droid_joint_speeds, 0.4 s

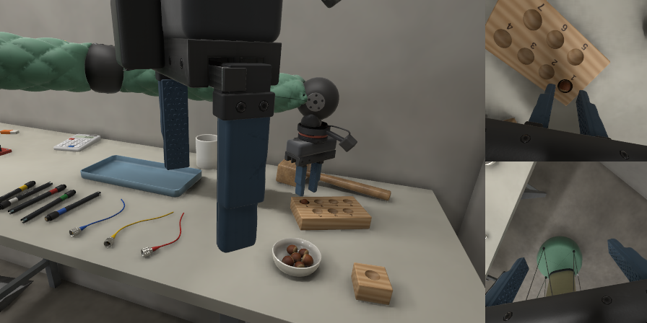R joints 88 54 -69 126 -80 106 -107, 604 -218 293, 0 0 -100, 0 -100 0, 110. L joints 85 24 -89 68 86 -86 -40, 974 105 70, 0 0 -100, -99 -10 0, 31. Torso joints 665. Camera 540 -405 387, 43 83 -36, 90 -44 4

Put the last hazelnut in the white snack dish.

[0.00, 0.00, 0.00, 0.00, 0.00, 0.00, 0.00, 0.00, -0.05, -0.02, 0.00, -0.06, -0.03, 0.04, -0.04, 0.72, 0.000]
